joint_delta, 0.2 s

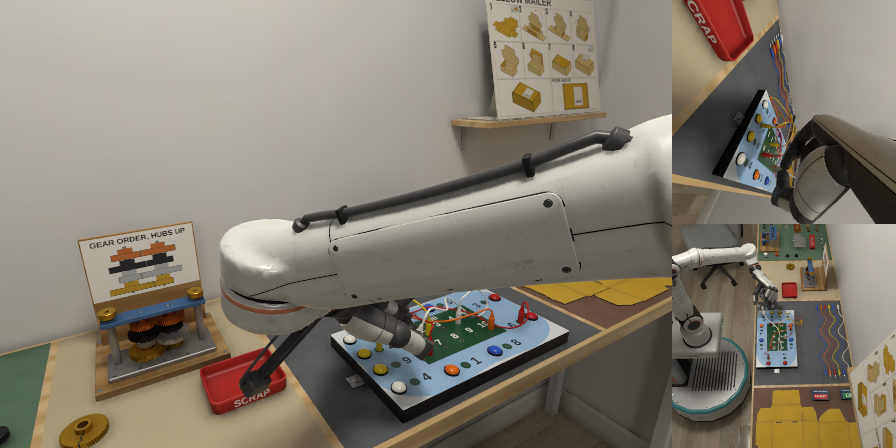R joints -33 -7 117 -93 105 14, 458 -9 99, -25 -74 -62, 94 -33 1, 0, tips 25 53 155, 27 77 157, 9 64 89, -14 61 80, -32 60 72. Torso joints 296. Base. Camera 90 313 419, 84 -44 -31, -48 -88 -3

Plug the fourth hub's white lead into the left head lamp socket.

R488508541495466527500t501506497i500496498m500500500r500500500l500500500 B500500500
